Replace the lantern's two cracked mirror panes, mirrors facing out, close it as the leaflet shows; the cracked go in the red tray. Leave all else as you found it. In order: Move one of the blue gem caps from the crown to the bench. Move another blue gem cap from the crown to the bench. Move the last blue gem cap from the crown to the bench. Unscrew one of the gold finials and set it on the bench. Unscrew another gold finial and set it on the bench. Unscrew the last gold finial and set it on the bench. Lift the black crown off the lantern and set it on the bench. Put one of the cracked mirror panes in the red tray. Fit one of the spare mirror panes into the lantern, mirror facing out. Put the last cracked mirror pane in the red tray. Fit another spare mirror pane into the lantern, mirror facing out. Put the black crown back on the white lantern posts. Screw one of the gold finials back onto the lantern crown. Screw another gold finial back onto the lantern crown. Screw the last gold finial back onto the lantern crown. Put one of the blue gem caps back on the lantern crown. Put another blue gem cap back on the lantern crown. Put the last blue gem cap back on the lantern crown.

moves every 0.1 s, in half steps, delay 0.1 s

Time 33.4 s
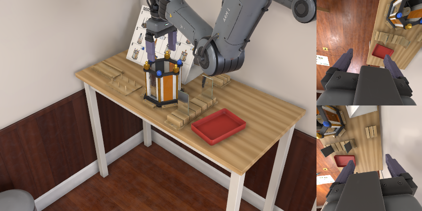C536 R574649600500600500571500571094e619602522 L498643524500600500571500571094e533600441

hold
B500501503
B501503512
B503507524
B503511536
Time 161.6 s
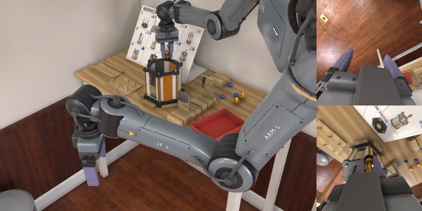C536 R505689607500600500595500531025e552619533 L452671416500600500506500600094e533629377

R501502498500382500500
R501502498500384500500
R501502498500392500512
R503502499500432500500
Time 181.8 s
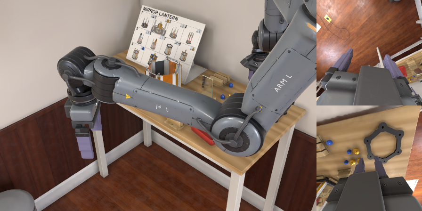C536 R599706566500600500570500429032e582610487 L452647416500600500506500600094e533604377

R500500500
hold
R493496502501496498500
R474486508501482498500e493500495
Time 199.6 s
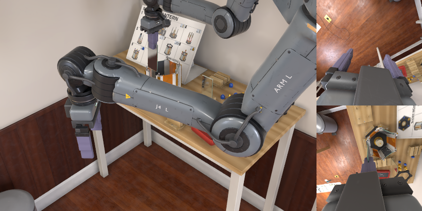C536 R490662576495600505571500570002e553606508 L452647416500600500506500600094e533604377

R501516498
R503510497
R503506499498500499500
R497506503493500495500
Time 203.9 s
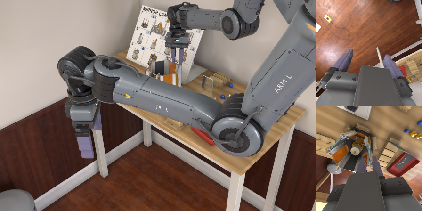C536 R516685584500600500597500475021e559608507 L452647416500600500506500600094e533604377

R499502502
hold
hold
hold
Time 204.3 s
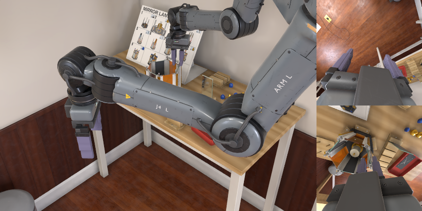C536 R516686584500600500597500474021e559607508 L452647416500600500506500600094e533604377

R500514500
R500528500e502498511
R500536500
R500540500
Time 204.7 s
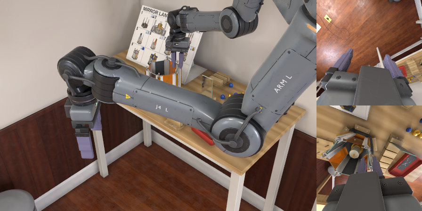C536 R516690584500600500597500474021e559607509 L452647416500600500506500600094e533605377

R499538497
R500532500
R500518500
hold
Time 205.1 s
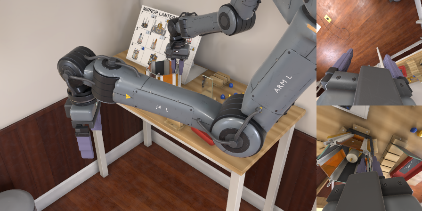C536 R516698584500600500597500474021e557606512 L452647416500600500506500600094e533605377

R500500500
R503500499500500500479
hold
R500500500
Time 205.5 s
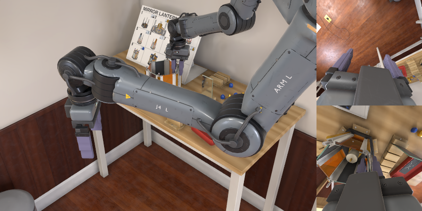C536 R516698584500600500597500474021e557606512 L452647416500600500506500600094e533605377

hold
hold
hold
R500496500
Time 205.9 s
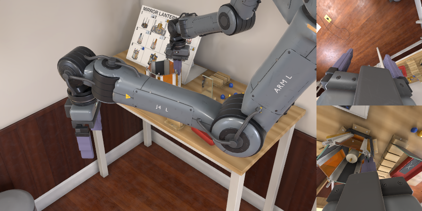C536 R516698584500600500597500474002e557606512 L452647416500600500506500600094e533605377

R500476500
R500452500
R500430500
R500412500
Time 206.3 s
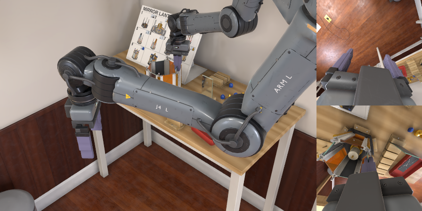C536 R516690584500600500597500474002e559607510 L452647416500600500506500600094e533605377

R500406500
R500408500
R500422500
R499442502
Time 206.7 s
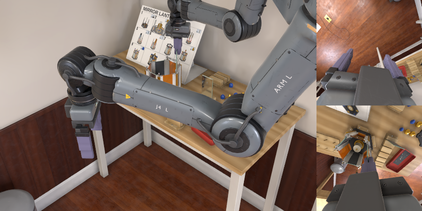C536 R516670584500600500597500474002e560608505 L452647416500600500506500600094e533605377

R500468500
R498490499
hold
hold
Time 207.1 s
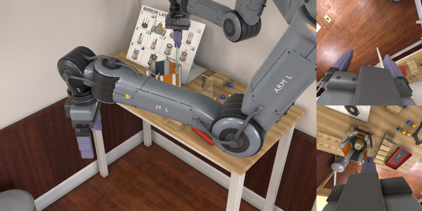C536 R516665584500600500597500474002e560609505 L452647416500600500506500600094e533605377

hold
hold
R507484492501492498500
R516474478500484494500
R532496452498478489500
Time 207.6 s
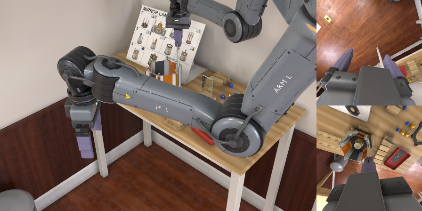C536 R517662583501600500598499478002e561609504 L452647416500600500506500600094e533605377

R548524430496474482500
R556536420497474480500
R556536420497474480500
R556536422499474480500
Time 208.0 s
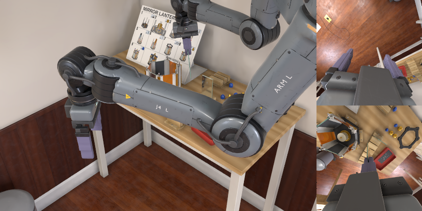C536 R528667567515599500599485497002e572611497 L452647416500600500506500600094e533605377

R556538422500474481500
R556538422501474479500
R555536424503474480500
R554534426505474481500
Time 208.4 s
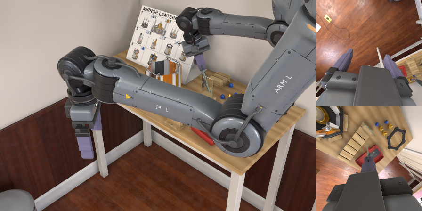C536 R540675550530595506594470517002e591609491 L452647416500600500506500600094e533605377

R554536426505474481500
R552540427505472481500
R548544432505472481500
R540552447508474477500
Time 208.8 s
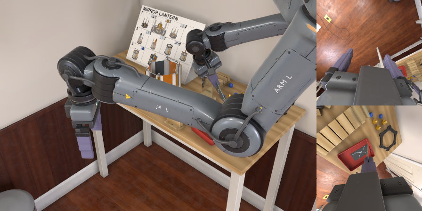C536 R552684534541589518583455534002e608602498 L452647416500600500506500600094e533605377

R529560466511476474500
R514556486513480477500
R505546498511486483500
R501524503505492491500
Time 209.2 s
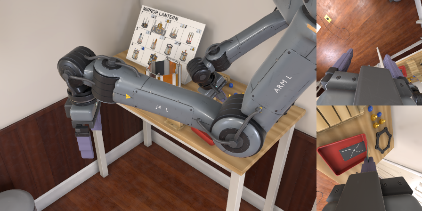C536 R558696527552578534566438542002e604600512 L452647416500600500506500600094e533605377

R501506503501498496500
R500500500
hold
hold
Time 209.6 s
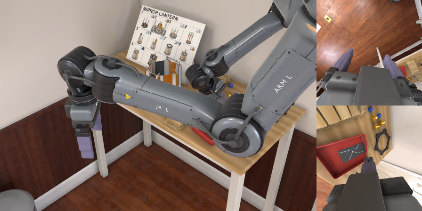C536 R558698527554576536564435542002e600601514 L452647416500600500506500600094e533605377

hold
R500518500
R500536500
R500542500
R499538502499500502518
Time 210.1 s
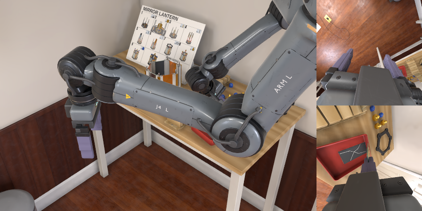C536 R558702527554576536563435542002e598602514 L452647416500600500506500600094e533605377

R500524500
hold
R500500500
hold
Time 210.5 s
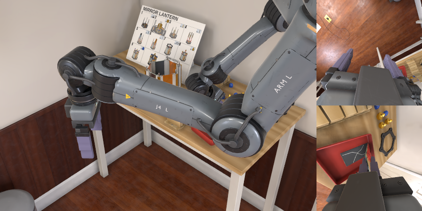C536 R558708527553577536564436542019e594603513 L452647416500600500506500600094e533605377

hold
R498504499
R489520494
R479538486
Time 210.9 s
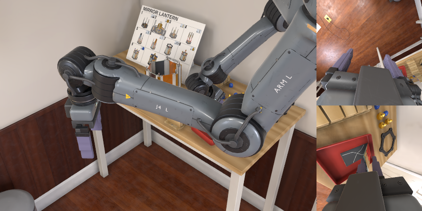C536 R558708528553577536564436542020e594603513 L452647416500600500506500600094e533605377

R471556479
R468564478
R467550480e425514479
R471530481
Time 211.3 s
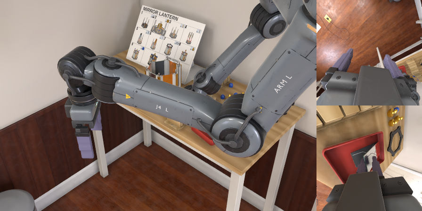C536 R552719524554576536564436542020e581608509 L452647416500600500506500600094e533605377

R476508485
R480486484499504502508
R488458487496526505500
R498440495494550511500
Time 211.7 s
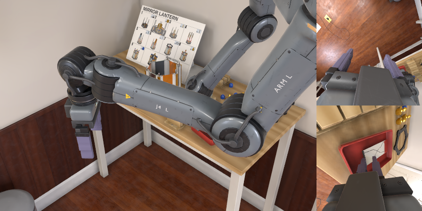C536 R546722520553577535565436542020e573609506 L452647416500600500506500600094e533604377

R504444506495558513500
R506456513498560512500
R502466518500560513500
R501468522499560515500
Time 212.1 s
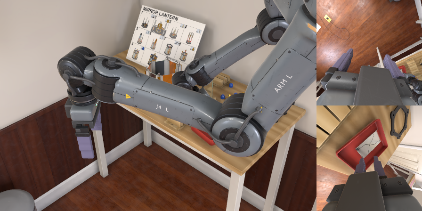C536 R546710520555583509582444513028e585609500 L452647416500600500506500600094e533604377

R502470529501562515500
R502474537503566514500
R500476553507576515500
R498474565511586517500
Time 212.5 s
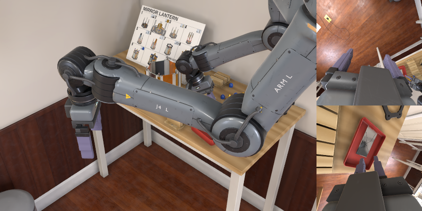C536 R546703527544589485584454472028e586610488 L452647416500600500506500600094e533604377

R500474572515592516500
R500474577519592513500
R499474578520590509500
R500472583521590507500
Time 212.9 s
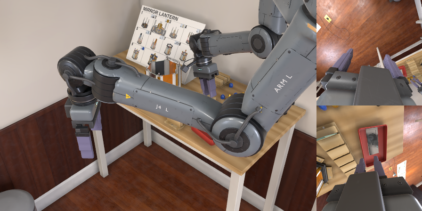C536 R546698542516595473550469419028e575611482 L452647416500600500506500600094e533604377

R502472584522592504500
R504474584524592498500
R504476582524592494500e475500523
R505484574520588492500e480500525
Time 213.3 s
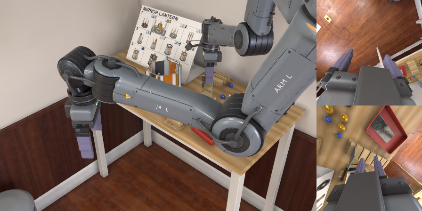C536 R547692560498599485485485402028e564611484 L452647416500600500506500600094e533604377

R504502553518576492500e479498522
R502520529514558490500
R501518509506532494500
hold
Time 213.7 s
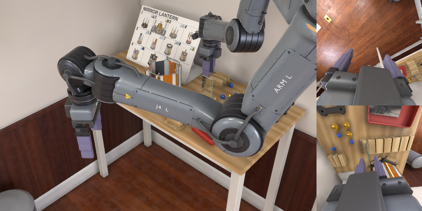C536 R548692571499600499432499426028e559610488 L452647416500600500506500600094e533605377

hold
hold
R500518500500500500490
R499534502
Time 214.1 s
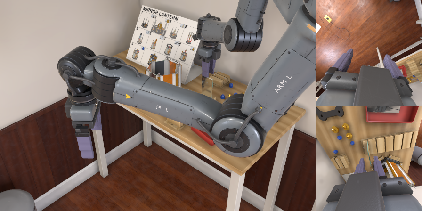C536 R548693572500600500429500429028e558610489 L452647416500600500506500600094e533605377

R497538501500502500500
R497534501
R500522500500500500479
hold
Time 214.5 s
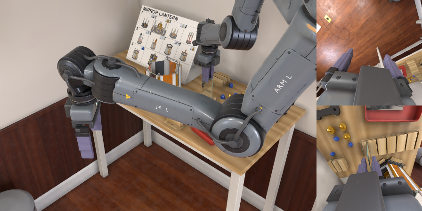C536 R548701572500600500429500430018e555610492 L452647416500600500506500600094e533605377

R500500500
R500496500
R500476500
R500452500500500500500
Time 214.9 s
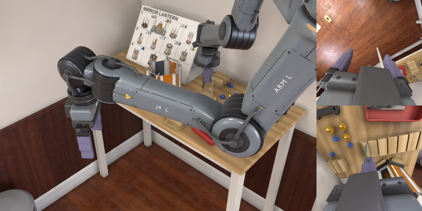C536 R548701572500600500429500430002e555610492 L452647416500600500506500600094e533605377

R498432499500498500500
R498422499500490500500
R495424502500464500500
R490430505498434499500
